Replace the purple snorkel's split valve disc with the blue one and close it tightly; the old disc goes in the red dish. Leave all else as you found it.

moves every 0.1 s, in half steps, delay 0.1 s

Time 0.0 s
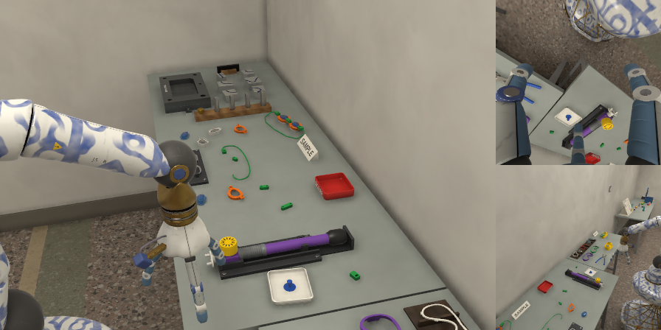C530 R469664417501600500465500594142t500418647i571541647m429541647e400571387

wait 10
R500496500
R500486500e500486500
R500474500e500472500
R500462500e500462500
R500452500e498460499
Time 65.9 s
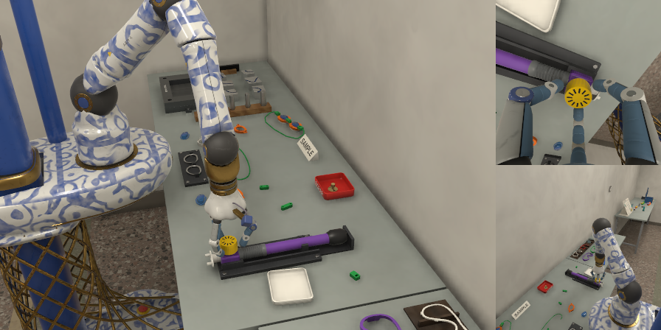C530 R483691479500600500402500482051t500466646i529517647m472517646e461560517

R500500500500392500500
R500500500499392498500
R500500500502390499500e472492460
R500498500502390499500
R499498498502390499500
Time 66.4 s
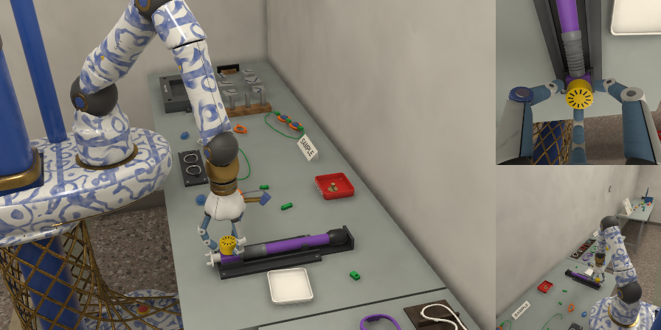C530 R483691478500600500467500406051t500466646i529517647m472517646e455558508

R500500500502390499500
R500500500502392499500
R500500500500392500500
R498500501499390498500
R498500501502390499500
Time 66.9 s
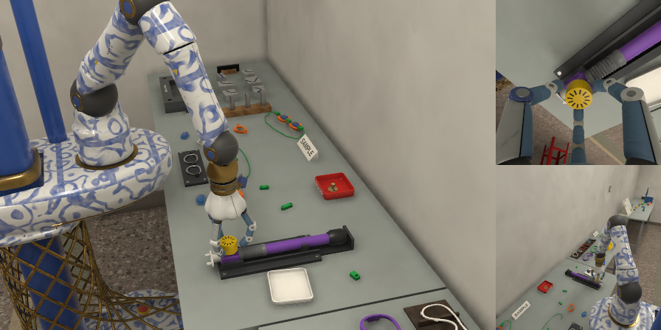C530 R483691478500600500566500425051t500466646i529517647m472517646e450557500

R500498500502392499500
R500500500502392499500
R500500500500390500500
R500500500499390498500
R500500500502390499500
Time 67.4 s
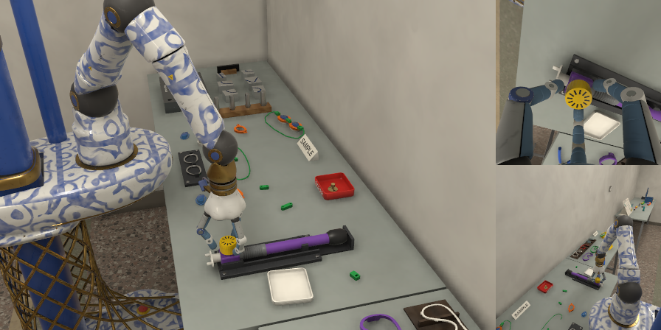C530 R483691478500600500598500521051t500466646i529517647m472517646e443558492

R500500500500390500500e472512462
R500500500499390498500
R498500501502392499500
R500500500500390500500
R500500500499390498500
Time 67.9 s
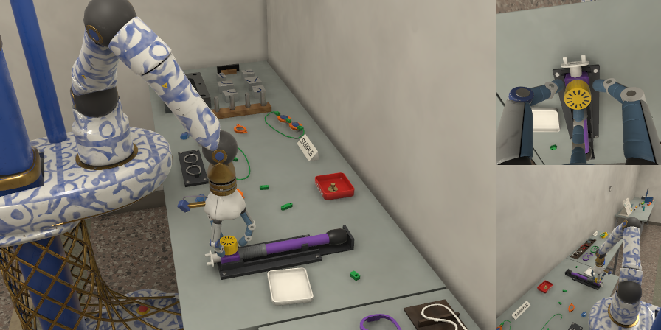C530 R482691478500600500530500595051t500466646i529517647m472517646e436561483

R501500502499392498500
R500500500500390500500
R500500500500390500500
R500500500502390499500
R500498500502390499500e472526469
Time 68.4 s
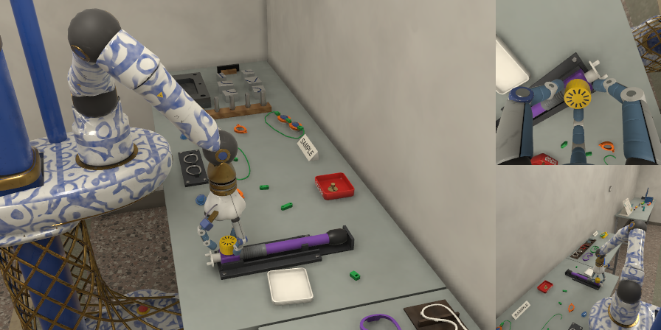C530 R482691478500600500431500573051t500466646i529517647m472517646e430566475

R500500500499394498500t500502500i498499500m502499500
R498500501499406498500t500505500i496497500m503498500
R498500501500424500500m503498500
R500500500500456500500t500505500i496497500m503498500
Rt500500501i496498500m503498500
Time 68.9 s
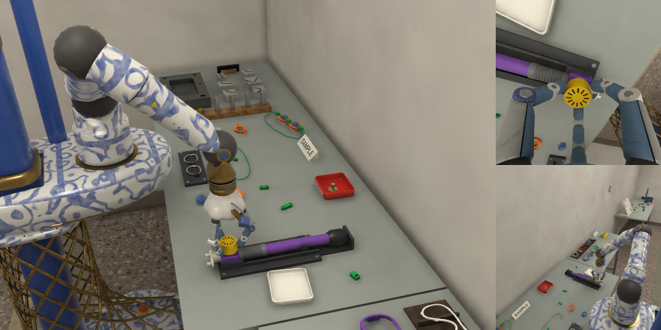C530 R482691478500600500400500496044t500470647i526515647m474515646e424572468

Rt500499500i496498500m503498500
Ri500501500m503498501
Rm503498501
R500500500m504498500
Rt500510497i487493495m511494495
Rt500520492i475486487m522487487
Rt500523490i471483484m526485484
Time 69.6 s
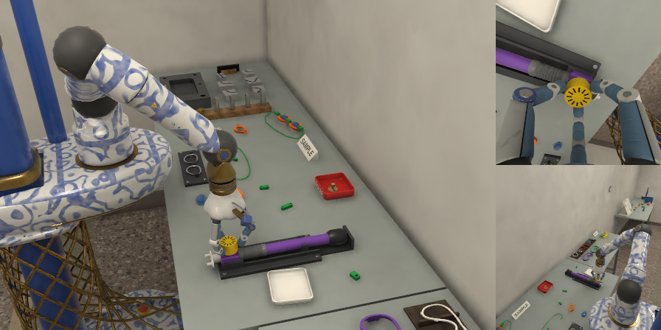C530 R482691478500600500400500493038t500471646i524514646m479512647e424572468

Rt500518493i477486488m520488488
Rt500517493
R500500500500504500500
R500502500500528500500m520489489
R501504502500556500500
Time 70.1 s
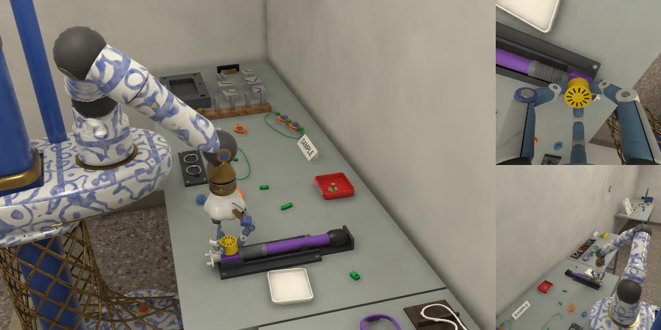C530 R482691478500600500400500495035t500473646i522514646m480512646e424572468

R502506501500578500500
R502506499501592502500t500520492i475485486m523487487
R502504499501598502500t500522490i472483483m525485484
R502504499500600500500t500524489i469481481m528484482
R500504500500600500500
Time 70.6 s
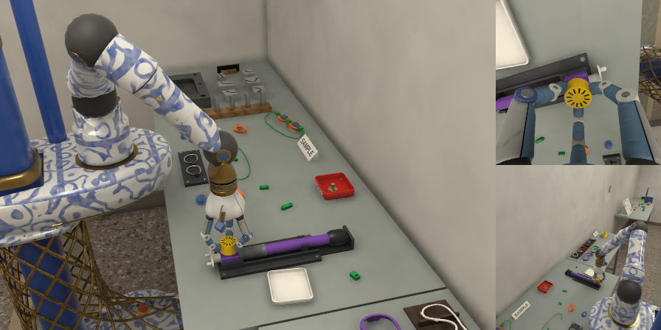C530 R483691478500600500423500564035t500473646i522514646m480512646e430567474

R500504500501600502500i470481481
R502504499501600502500
R502504499500600500500
R500506500500598500500
R499504498501600502500
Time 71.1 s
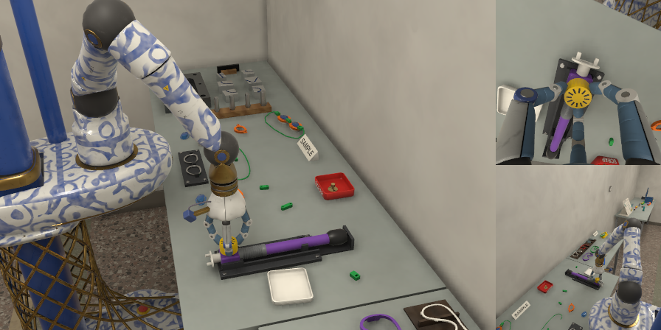C530 R483691478500600500508500600035t500473646i522514646m480511645e436562482

R499504498501600502500
R499506498500600500500
R499506498500600500500
R498504501501600502500
R498504501501600502500
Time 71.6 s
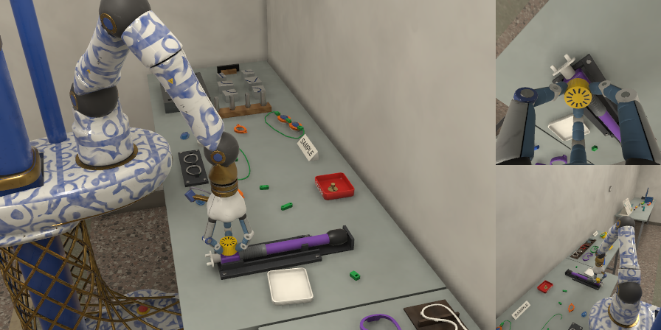C530 R483691478500600500586500552035t500473646i522514646m480511645e443559490

R498504501500600500500
R498506501500600500500
R498506501500600500500
R498504501500600500500
R498504501501598502500
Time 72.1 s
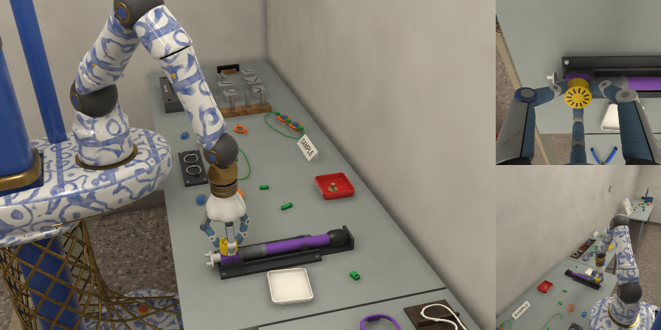C530 R483691477501600500592500460035t500473646i522514646m480511645e448558497

R498506501501590502500
R499506502498580501500
R501504502498564501500m528486483
R500506500500548500500
R500506500500540500500
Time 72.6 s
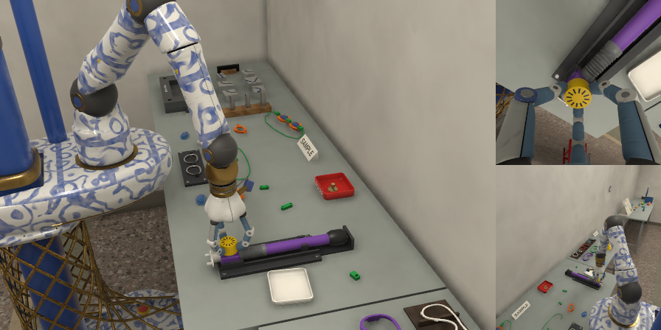C530 R483692477500600500536500407035t500473646i522514646m480511645e453558503

R501504502501538502500
R501506502501538502500
R500506500500538500500
R501506502500540500500
R501504502500540500500
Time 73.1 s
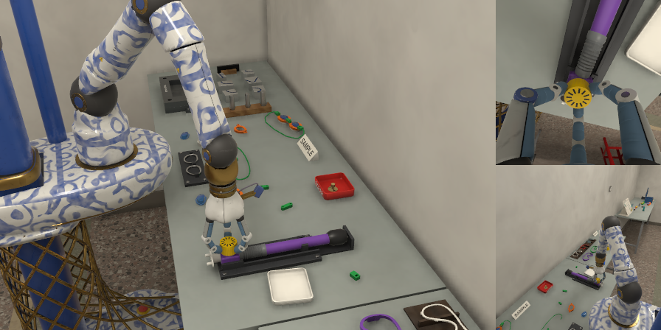C530 R482692478500600500499500400035t500473646i522514646m480512645e455558506

R502506501501538502500
R502506499501536502500
R501504502500530500500
R501506502498524501500
R502506499500522500500
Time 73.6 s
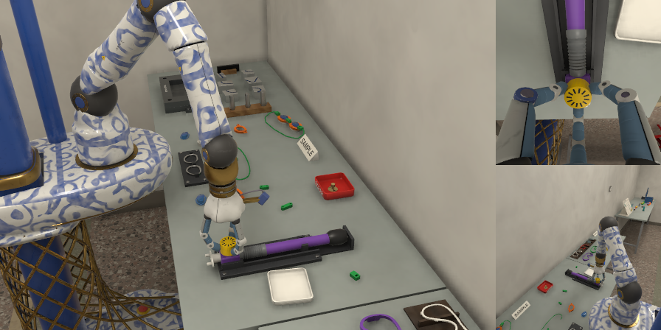C530 R482692478501600500465500406035t500473646i522514646m480512645e456559509

R502504499500522500500
R502504499501520502500
R501506502501520502500
R501506502500520500500
R501504502500520500500
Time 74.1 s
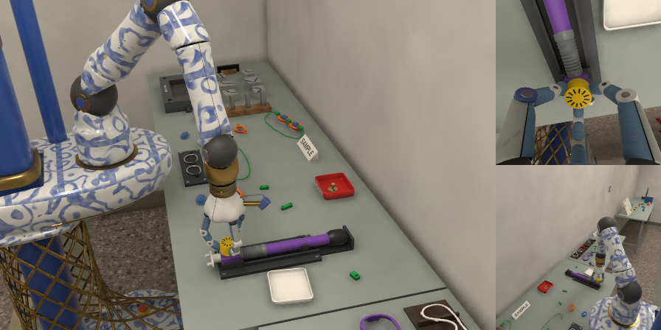C530 R482692478500600500446500416035t500473646i522514646m480512645e458559511

R501504502500520500500i471480481
R501506502501520502500
R500506500501520502500
R502504501500520500500
R501504502500520500500
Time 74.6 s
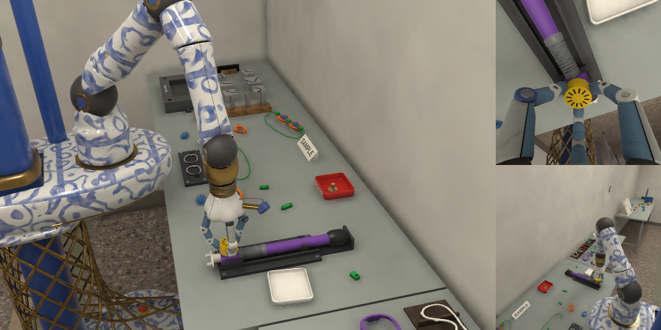C530 R482692478500600500431500428035t500473646i522513646m480512645e459559513

R500506500500520500500
R502506499501520502500
R501504502501520502500
R500506500500520500500
R500506500500520500500
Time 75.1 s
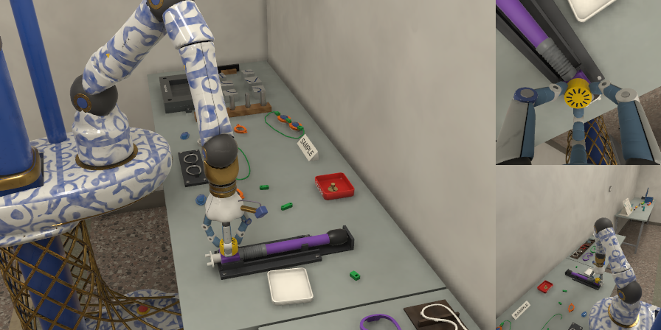C530 R482692478500600500418500443035t500473646i522513646m480512645e460560515

R500504500501520502500
R502506499501520502500
R500506500500520500500
R500504500500520500500
R500506500500522500500
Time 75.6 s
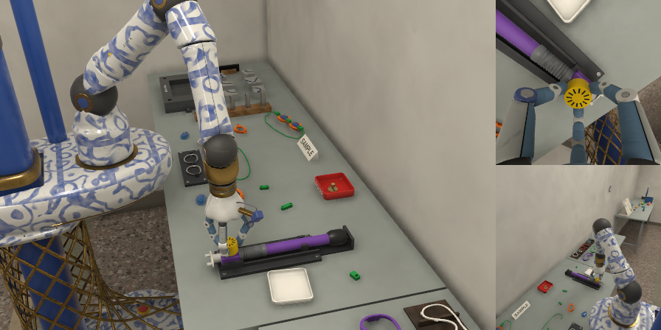C530 R482692478500600500408500460035t500473646i522513646m480512645e461560516

R500506500501522502500
R500504500501520502500
R502504499500520500500
R500506500500520500500
R500506500500520500500
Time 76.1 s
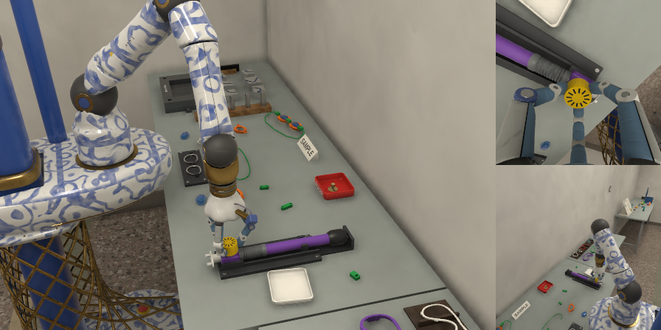C530 R483692478500600500402500480035t500473646i522513646m480512645e463561518

R500506500501520502500
R500504500501520502500
R500506500500520500500
R500506500500520500500
R500504500501522502500
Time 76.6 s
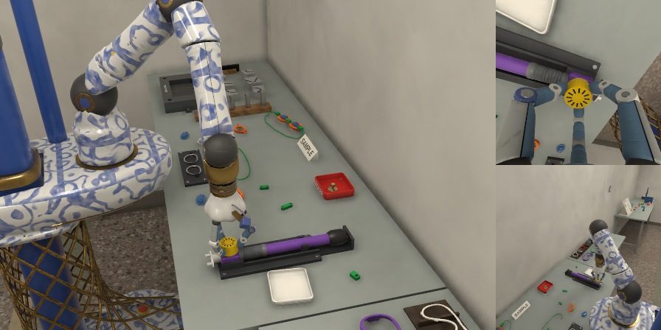C530 R483692478501600500400501499035t500473646i522513646m481512645e464562520

R500506500501522502500t499524488i469481480m527485484
R499506498500520500500
R499504498500520500500i468483480m525483484
R500504500500522500500
R500506500500520500500i466486480m524480484
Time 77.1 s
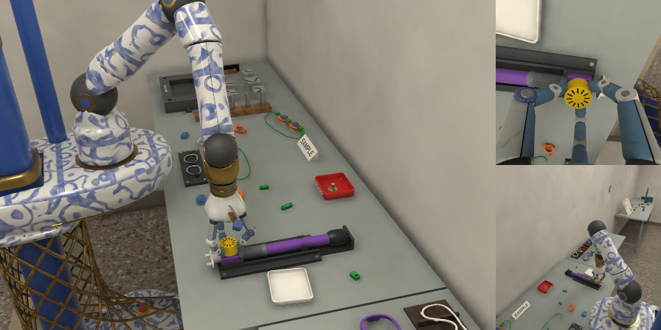C530 R483692478500600500402500519035t500473645i524510646m482515645e465563522

R500506500500512500500
Ri465488480m522477484
R500504500502502501500
Ri465489480m522476483
R499506498500502500500
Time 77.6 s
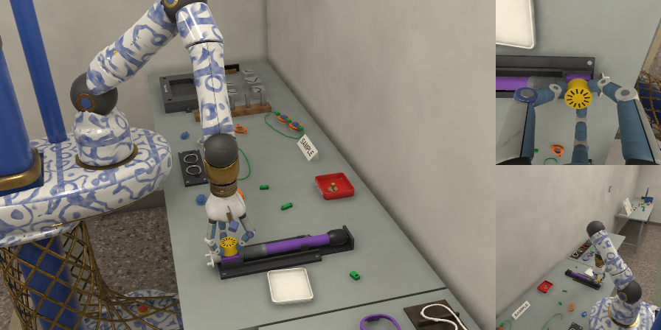C530 R483692478500600500404500527035t500474645i525509646m483516645e466563523

Ri464490480m522475483
hold
R500504500i464491480m521474483
R500504500500510500500i464492480m520474484
R500506500500520500500
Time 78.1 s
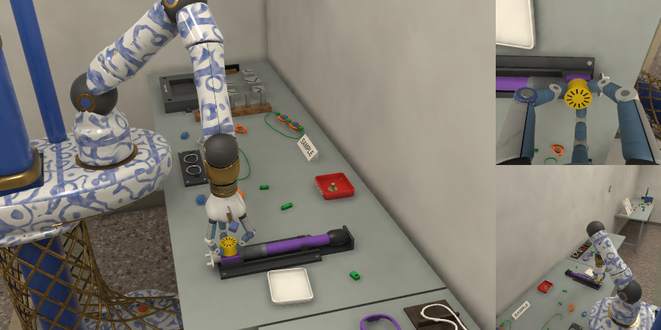C530 R483692478500600500404500527035t500474645i524510645m482516645e466563523

R500506500500522500500
R501506502500522500500
R501504502500524500500t500523489i467490481
R500500500500498500500
Ri466493482m522473483
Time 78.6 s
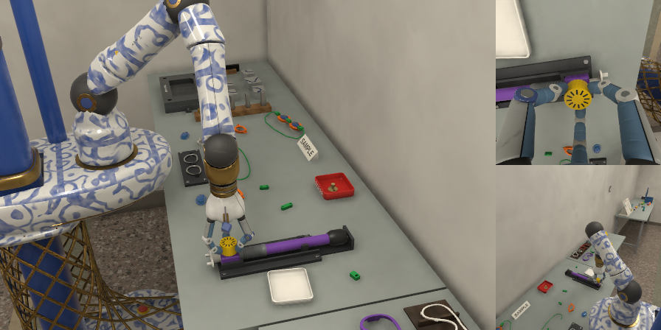C530 R483692478500600500410500544035t500474645i522511645m481516646e467564524

hold
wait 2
Rt500520491i471492485m521477486
R502502499500502500500t500509497i488496496m510491496
Rt500499500i500500501m500500501
R500502500500500500500i501501500m499500500
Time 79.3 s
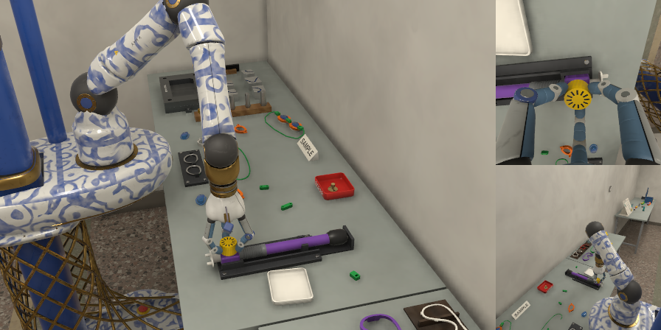C530 R483692478500600500408500539036t500473645i522512646m479516646e467564524

R500502500t500498500m498500500
Rt500498500i501501499m498500499
R500500500500500500500t500497500i502502500m497501500
R500496500500502500500i502502500m497500500
R500482500500518500500t500499500i502502500
R500466500500542500500t500499500i503502500m496500500
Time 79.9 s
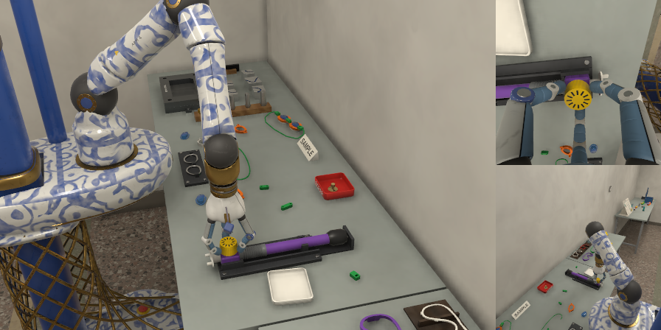C530 R483692478500600500408500539044t500469645i525514646m476517646e467564524

R500460500498574501500t500499501i503502501
R500464500498596501500t500498501m497500500
R502476501500584500500
R500486500500558500500
R499494498500528500500
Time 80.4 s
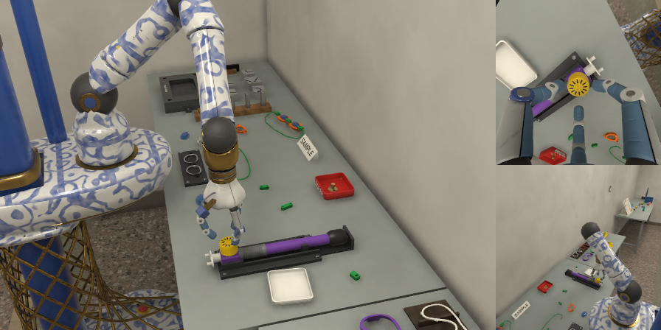C530 R483683478500600500451500587050t500467646i528517646m472517647e467563534

R500500500501508502500t500499500
R500500500
R500500500500500500500
Ri501500500
hold
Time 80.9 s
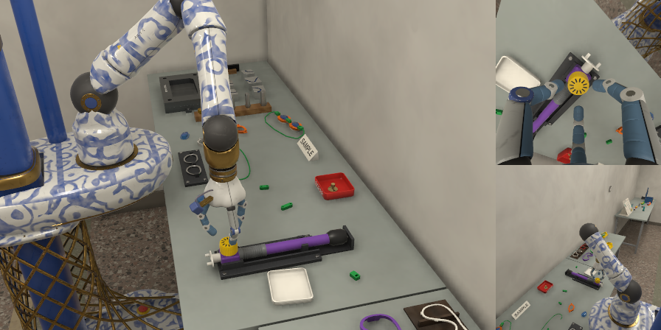C530 R483682478500600500463500593050t500466646i528517647m471517647e467563535

hold
R500516500
R501534502500502500500
R502538501500506500500
R501532502500510500500t500502500i498499500m502498500
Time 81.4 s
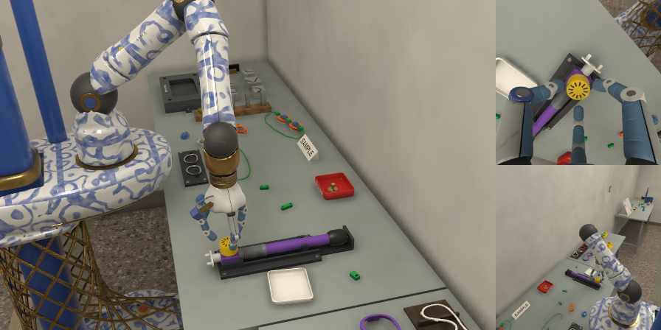C530 R483687478500600500464500593051t500466646i529517647m471517647e469565534

R500522500500510500500t500504500i496498500m504497500
R500512500499508498500t500504500i496498500
Rt500504500i496498500m504498500
Rt500504500i496498500m504498500
R500500500t500504500i496498500m504498500
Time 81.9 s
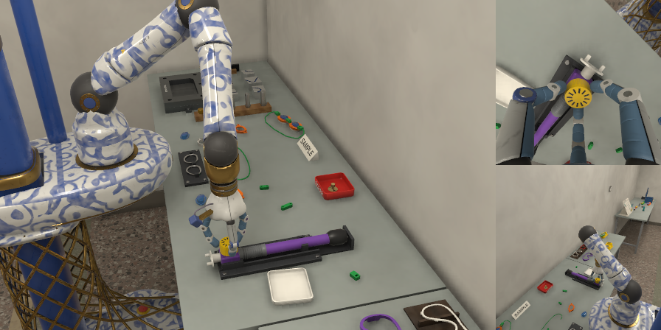C530 R483691478500600500470500596041t500471646i525514647m476514647e471569532

Rt500499500i499500500m504497500
Rt500505498i493496497m507496497
R500500500500492500500t500515494i481489491m518489491
R500500500500482500500t500520492i477486487m522487487
R500500500500476500500i478486488m522488488
R500500500500472500500t500519492i478485488m523489488
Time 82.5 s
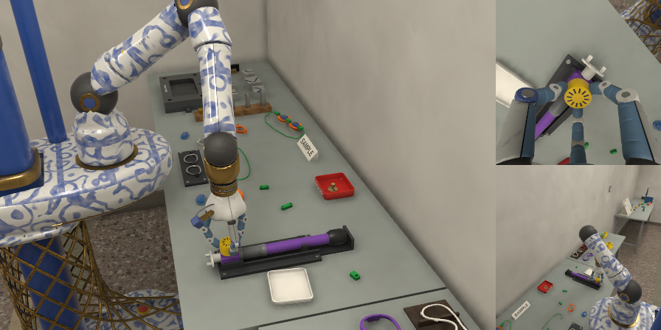C530 R483691478500600500462500593035t500473646i521514646m478511646e471568532

R502498499500464500500t500522490i477482486m527489485
R502498501500454500500t500524488i475479483m531488482
R502498501500438500500t500525488i475477482m534490481
R502498501500426500500i476476482
R501500502500436500500
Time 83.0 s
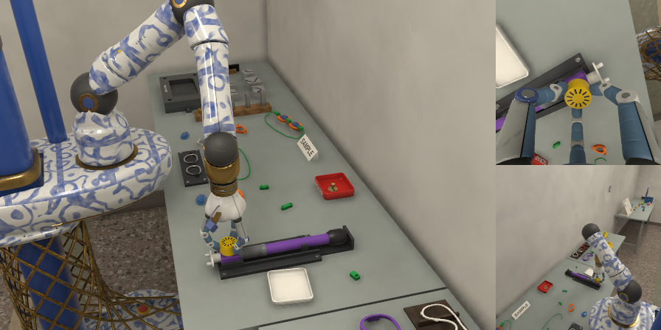C530 R483691478500600500426500567035t500474646i521515646m479511646e469566529

R500500500500452500500i472478481m529486482
R500498500502460499500
R499498498502464499500i469481481m526485483
R500500500500464500500
R500500500500458500500
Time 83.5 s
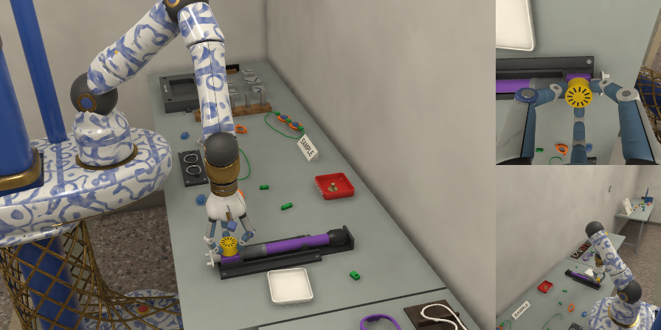C530 R483691478500600500404500529035t500474646i525512646m482512645e467564524

R500500500500432500500
R502500499500404500500
R502498499502390499500
R502500501502388499500
R502500501501388498500
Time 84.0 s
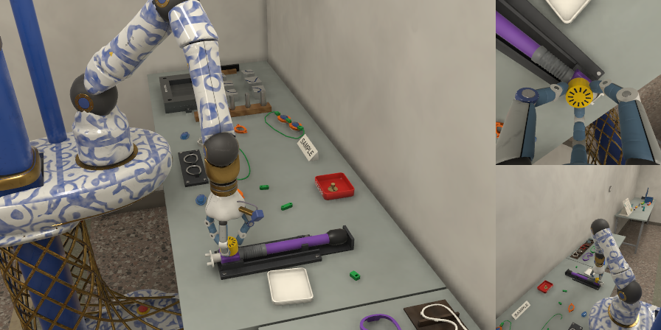C530 R483691478500600500413500451035t500475645i524513646m481513645e463561518

R504498501501388498500t500523489m526483483e474488462
R504500501500388500500
R505500503500386500500
R505500503502388499500i470478480m528484482
R505500503502388499500
